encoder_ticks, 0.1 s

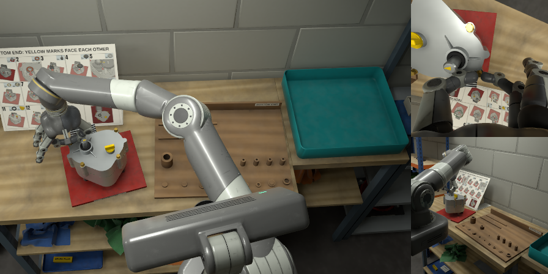R joints -11 71 64 60 -88 94 -63, 625 436 169, 0 0 -100, -13 99 0, 4, tips 0 -15 157, 30 100 174, 0 12 160, -30 99 174. Torso joints 865. Base. Camera -229 240 1441, 52 -15 -84, -21 -98 4
1927,2853,2775,2729,1046,3121,1334,4,0,-15,157,30,100,174,0,12,160,-30,99,174,865,0,0,2048

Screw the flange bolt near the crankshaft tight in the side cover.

1928,2852,2773,2729,1049,3120,1269,4,0,-16,157,30,106,171,0,12,160,-30,104,172,865,0,0,2048
